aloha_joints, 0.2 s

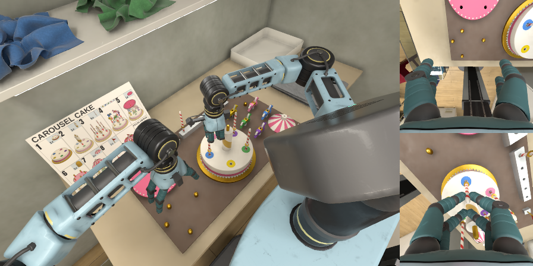R joints 98 50 -95 118 -86 89 -83, 418 -162 1049, 3 -1 -100, 87 -50 3, 3, tips 18 -7 131, 19 12 131, -19 8 131, -19 -4 131. L joints 103 37 -84 124 -74 95 -2, 340 76 1118, 0 0 -100, 0 -100 0, 112, tips 19 66 131, 19 -66 131, -19 -66 131, -19 66 131. Torso joints 759. Base. Camera 97 168 1664, 47 -39 -79, -69 -72 -6
[1.799, 0.642, -1.473, 2.157, -1.288, 1.663, -0.033, 1.00, 0.019, 0.066, 0.131, 0.019, -0.066, 0.131, -0.019, -0.066, 0.131, -0.019, 0.066, 0.131, 1.715, 0.881, -1.657, 2.054, -1.506, 1.545, -1.454, 0.02, 0.018, -0.007, 0.131, 0.019, 0.012, 0.131, -0.019, 0.008, 0.131, -0.019, -0.004, 0.131, 0.759, 0.000, 0.000, 0.000]

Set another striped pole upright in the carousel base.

[1.800, 0.641, -1.473, 2.157, -1.287, 1.663, -0.034, 1.00, 0.019, 0.066, 0.131, 0.019, -0.066, 0.131, -0.019, -0.066, 0.131, -0.019, 0.066, 0.131, 1.723, 0.880, -1.650, 2.054, -1.493, 1.557, -1.453, 0.04, 0.018, -0.010, 0.131, 0.019, 0.014, 0.131, -0.019, 0.011, 0.131, -0.019, -0.006, 0.131, 0.759, 0.000, 0.000, 0.000]
